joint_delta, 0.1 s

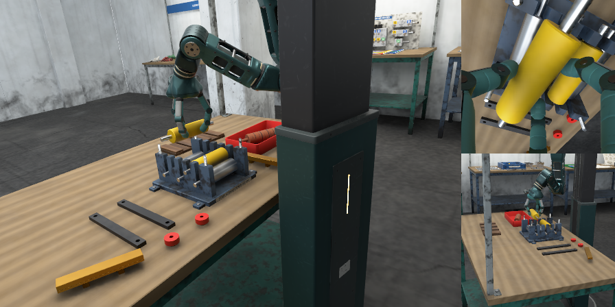R joints -59 -18 141 -31 -96 -138, 236 149 155, 0 0 -100, -100 -10 0, 52, tips 0 -32 153, 31 18 153, -30 17 153. Torso joints 823. Base. Camera -544 595 411, 75 -56 -36, -62 -78 -9

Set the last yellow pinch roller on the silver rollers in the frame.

R457465469507562527485t500532485i482490493m519489493 B500500500
